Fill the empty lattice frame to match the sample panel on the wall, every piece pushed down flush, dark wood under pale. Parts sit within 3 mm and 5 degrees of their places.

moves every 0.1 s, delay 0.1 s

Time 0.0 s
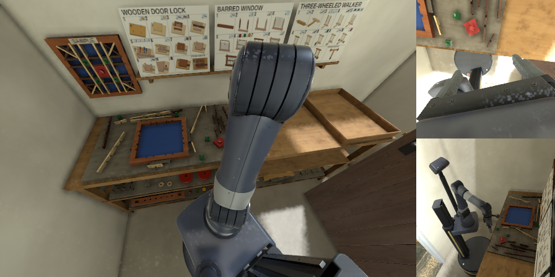C551 R541608377500600499584500555110e522527298 E467552

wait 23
B500501498
B503505489
B506513474
B510520458
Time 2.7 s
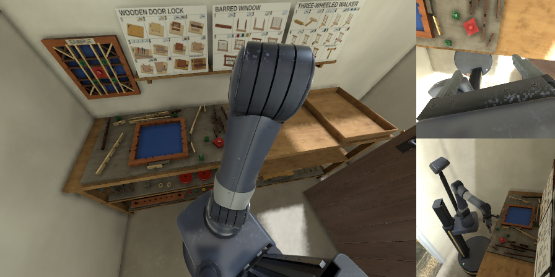C551 R541608377500600499584501555110e521527298 E467552

B514526445
B516530436
B517532432
B517532432
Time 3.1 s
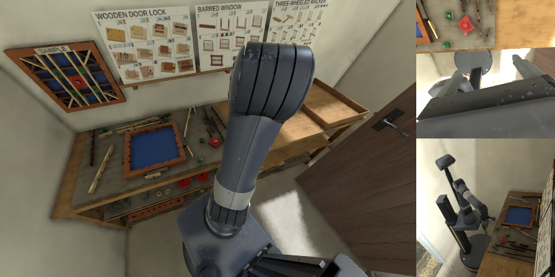C551 R541608377500600499584500555110e523527298 E467552

B516529438
B513525447
B510519460
B506512475
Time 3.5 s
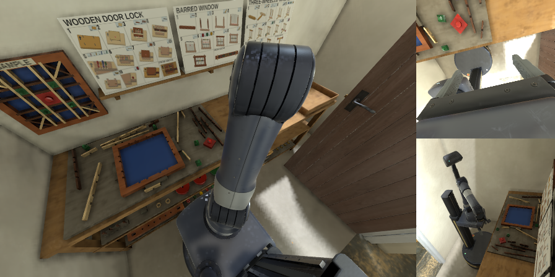C551 R541608377500600499584500555110e523527298 E467552

hold
hold
hold
hold
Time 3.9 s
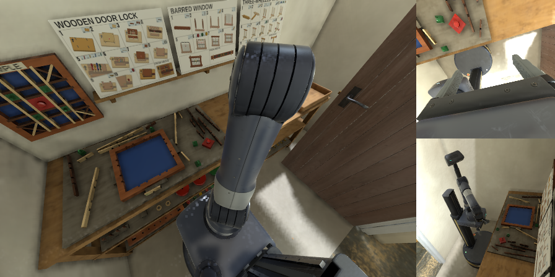C551 R541608377500600499584500555110e521527298 E467552

hold
E504499
E524497
E553493
E578489
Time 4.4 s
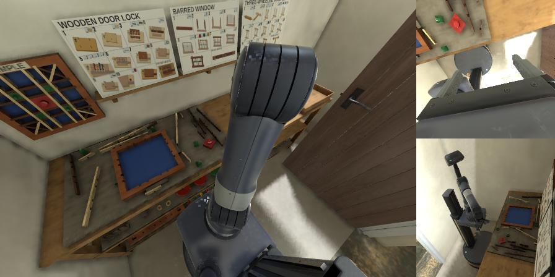C551 R545608376500600499585500553110e523527297 E468551

E586487
E572489
hold
hold
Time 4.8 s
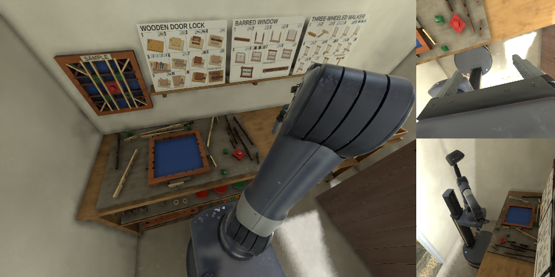C548 R589609354500600499598500522110e543528286 E487549

hold
hold
hold
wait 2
R496510509500500500460
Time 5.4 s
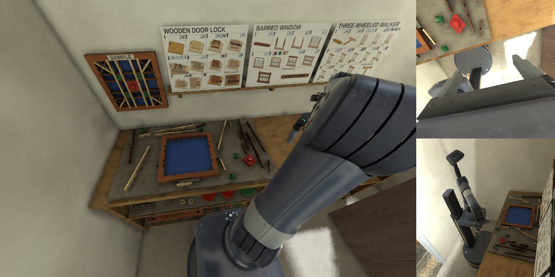C548 R598609347500600499599500515110e547528283 E492548

R493522519500500500460
R489533529500500500460
R486540535500500500460
R485544538501500500460
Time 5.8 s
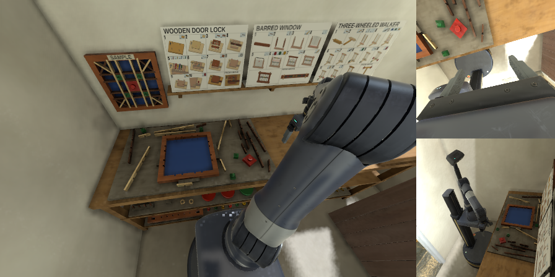C548 R595617354500600499599500515092e550530289 E492548

R486544539501500500460
R485544539501500500460
R485544539501500500460
R485544538501501500466
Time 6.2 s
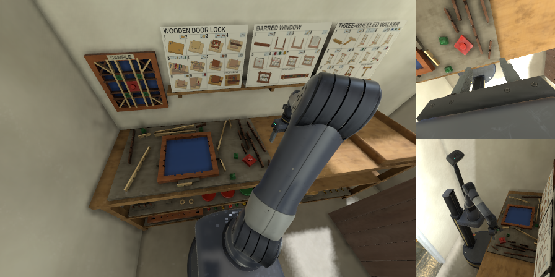C548 R588637371500600499599500515056e554537305 E492548

R485544538
R486543538
R487540536
R489532528
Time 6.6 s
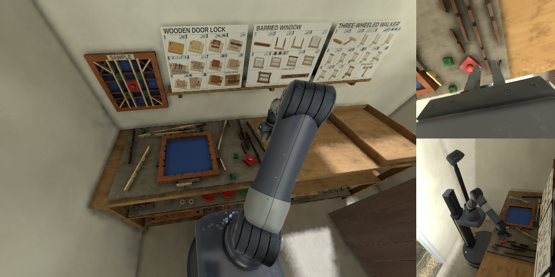C548 R581657387500600499599500514022e557548323 E492548

R492522519
R496511509
hold
R500499500
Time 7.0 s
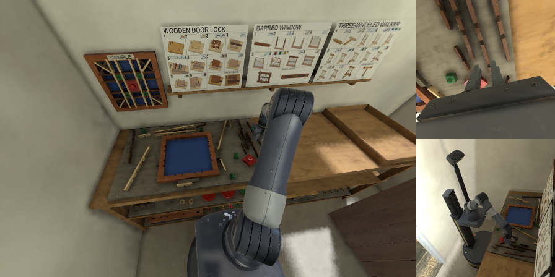C548 R578667396500600499599500514022e557557332 E492548

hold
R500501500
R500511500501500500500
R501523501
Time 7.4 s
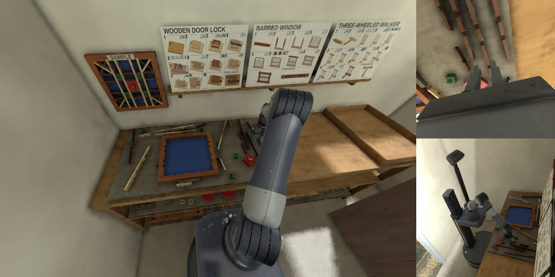C548 R578668397500600500599500514022e557557332 E492548

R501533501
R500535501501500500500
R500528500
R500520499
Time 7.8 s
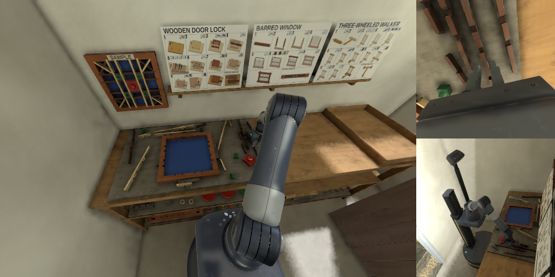C548 R578682397500600501599500514022e558564337 E492548

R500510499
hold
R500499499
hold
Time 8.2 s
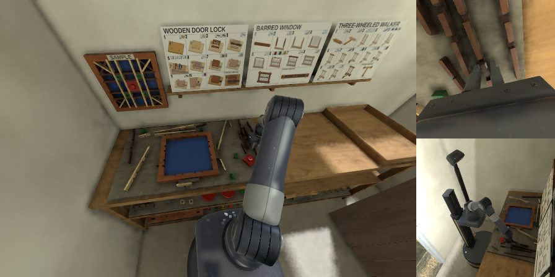C548 R578686397500600501599500514022e559567339 E492548

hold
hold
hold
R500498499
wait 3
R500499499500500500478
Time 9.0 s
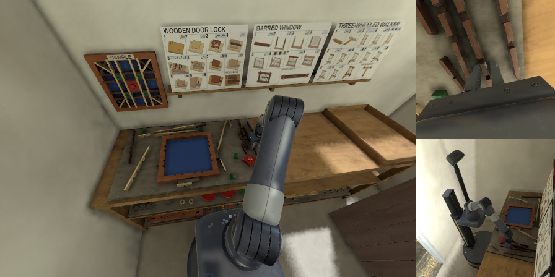C548 R578686397500600501599500514022e559567339 E492548

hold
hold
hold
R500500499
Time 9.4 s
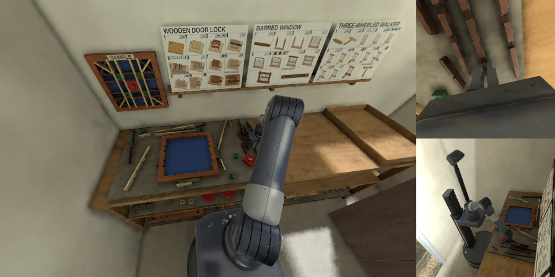C548 R578686397500600501599500514009e559567339 E492548

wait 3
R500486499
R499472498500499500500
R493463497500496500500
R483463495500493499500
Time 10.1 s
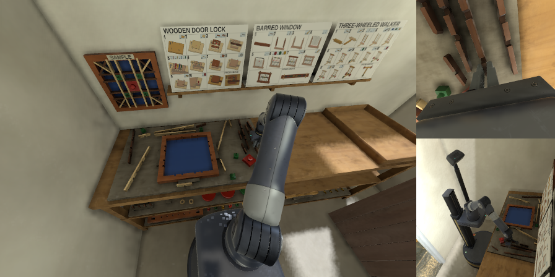C548 R578680397500600501599500515009e558563337 E492548

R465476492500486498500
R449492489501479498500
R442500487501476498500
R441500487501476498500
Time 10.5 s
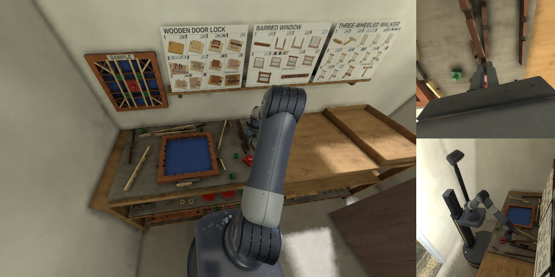C548 R564670394502600502594498535009e549554331 E492548

R441500487500476499500
R441500488501476499500
R443500488501476499500
R442499487501476499500
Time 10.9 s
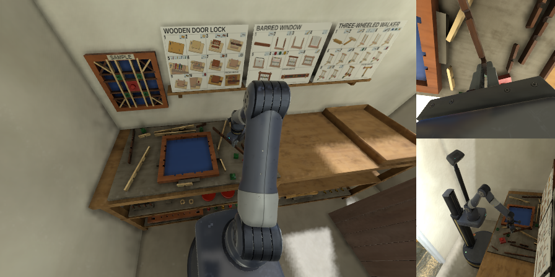C548 R538670388504600504575494566009e535549328 E492548

R441500487502476499500
R441500488502476499500
R442500488502476499500
R441500488502476500500
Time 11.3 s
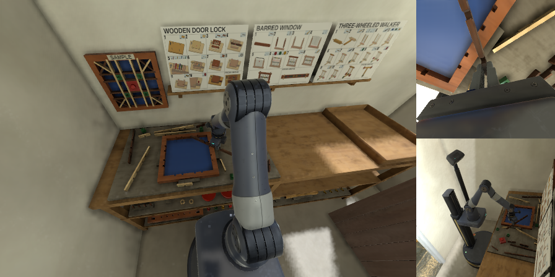C548 R512671383504600508545491589009e522547324 E492548

R442499488502476500500
R442500488502476500500
R443501488502476500500
R448504489502478501500
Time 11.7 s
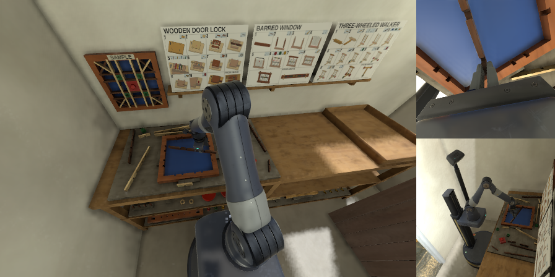C548 R487671378502599512510488599009e510548321 E492548

R463510492501485501500
R480515495501492501500
R493511498
hold
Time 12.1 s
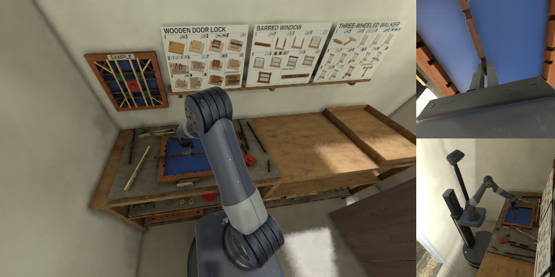C548 R470675374499599514486486598009e501551320 E492548

R501499500500500500500
hold
R502500499
R510502499
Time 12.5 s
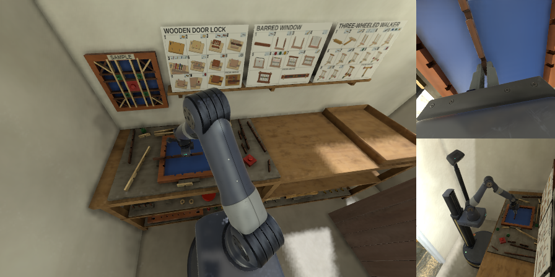C548 R469676374498599514486486598009e500552321 E492548

R516503500499500501500
R513502500
hold
hold
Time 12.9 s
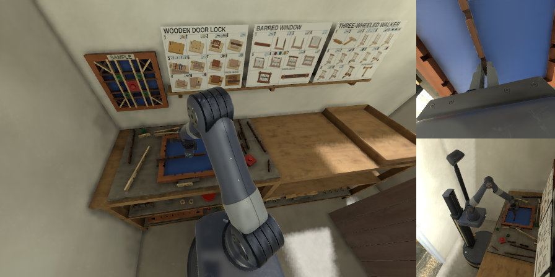C548 R474678374498599513486487598009e502552322 E492548

hold
R500502500
R500505500500499501500
R499504499
R499501498
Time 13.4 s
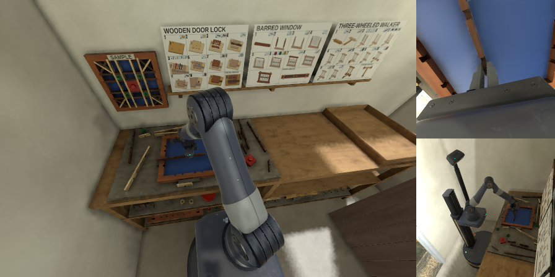C548 R473679374497599513485487598009e502552322 E492548

R499500497
R501500496
R502501496499500500500
R502502497498500499500
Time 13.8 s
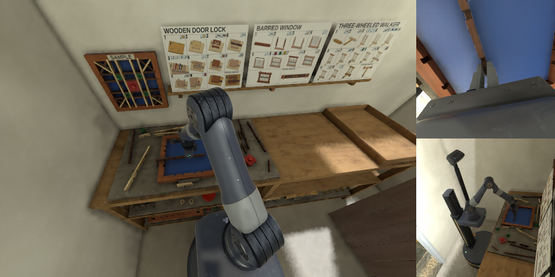C548 R473679373496599513485487598009e502552322 E492548

R502503499495499498500
R501504500492499498500
R501506501491499498500
R500507501493499498500
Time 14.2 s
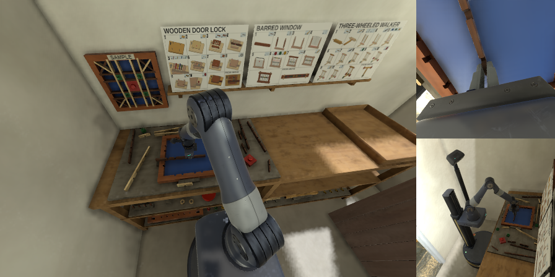C548 R473680373497600506486494599009e502554324 E492548

R500509500
R501510499
R501511499
hold
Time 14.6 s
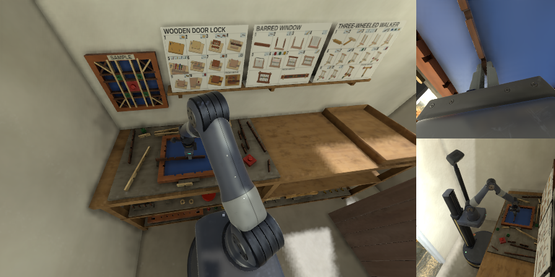C548 R473682374498600500485500599009e501558328 E492548

hold
R501505499
R501499499500500500500
R501493499
R501487499
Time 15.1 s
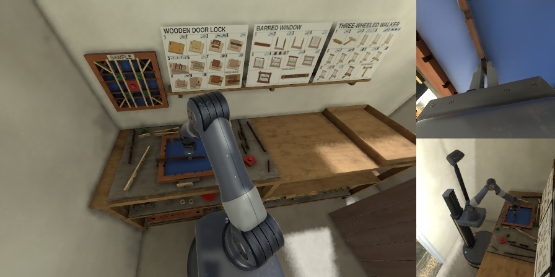C548 R473682373498600499485500599009e501557327 E492548

R501484500
R501486500
R501491500
hold
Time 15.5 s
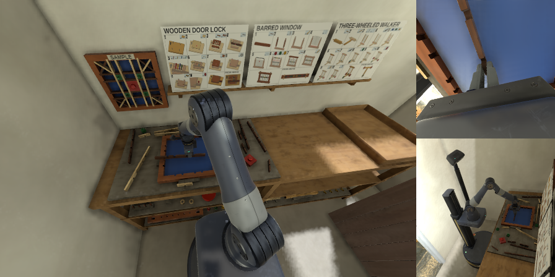C548 R473677374498600500485500599009e502554324 E492548

hold
hold
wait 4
R502501500504500498500
R503502501508500496500
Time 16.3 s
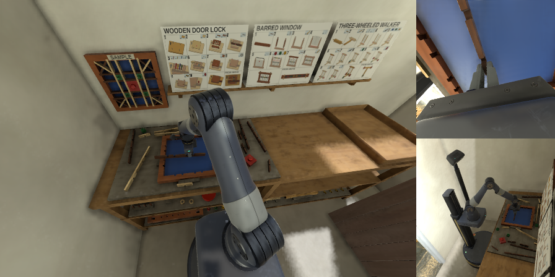C548 R473676374499600500485500599009e503554324 E492548

R503502501509500495500
R503501501509500496500
R502500500506501498500
hold
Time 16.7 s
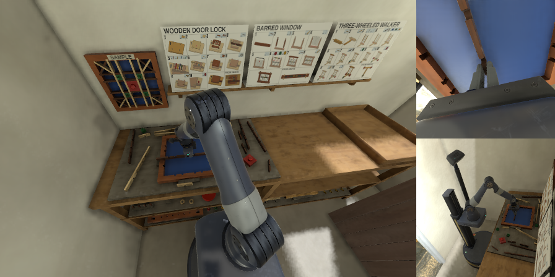C548 R474677374505599513485488598009e501553322 E492548

hold
R501503500
R500506499
R499505498
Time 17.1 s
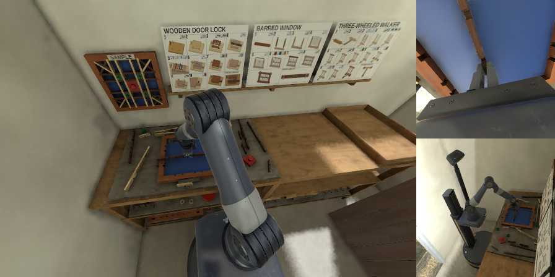C548 R474678374505599514485487598009e500553322 E492548

R498502498
R499500497500499500500
R501500496
R502500496499500499500
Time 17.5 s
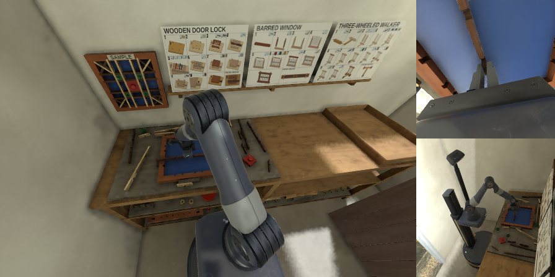C548 R473679373504599513485487598009e500554322 E492548

R502501496497500499500
R502503499495499499500
R501505501492499498500
R501506501492499498500
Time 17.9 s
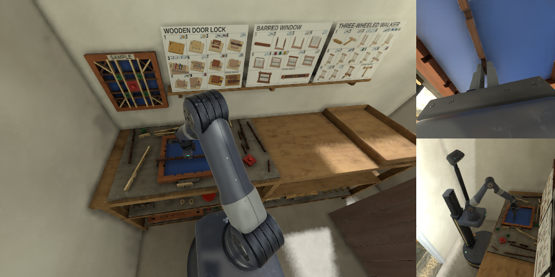C548 R473680373504600508485493599009e500554323 E492548

R500507500493499498500
R501509500496500499500
R501510500
R501511500
